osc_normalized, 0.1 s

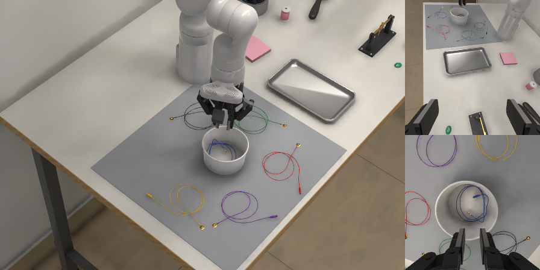R 294 -503 128, 1 0 -100, -89 -45 -1, 20. L 415 72 245, -29 -69 -66, -95 27 13, 85. Camera 900 -1356 1322, -39 50 -77, 76 65 3

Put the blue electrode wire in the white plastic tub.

[-0.008, 0.051, 0.090, -0.008, 0.004, 0.000, -0.41, 0.000, 0.000, 0.000, 0.000, 0.000, 0.000, -1.00]
